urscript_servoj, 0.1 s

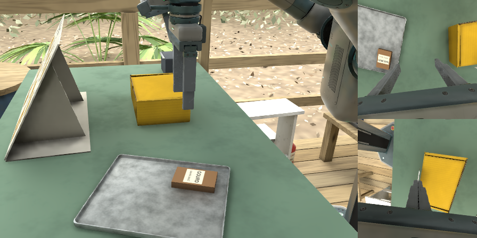R joints 121 0 -108 65 135 -100 -49, 575 52 184, -25 -9 -96, 91 32 -26, 0. L joints 137 47 -125 111 119 -82 71, 531 290 142, 0 0 -100, 33 -95 0, 100. Torso joints 504. Base. Camera 440 1044 434, 12 -90 -42, -99 -14 1
servoj([2.1062, -0.0063, -1.8855, 1.1423, 2.3554, -1.7381, -0.8470]) # right
rq_move(255) # right
servoj([2.3913, 0.8205, -2.1882, 1.9328, 2.0734, -1.4298, 1.2384]) # left
rq_move(57) # left
set_torso([0.504])
set_base([0.000, 0.000, 0.0000])

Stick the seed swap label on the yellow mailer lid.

servoj([2.0903, -0.0318, -1.8853, 1.0739, 2.3448, -1.7553, -0.8701]) # right
set_base([0.000, 0.000, 0.0002])
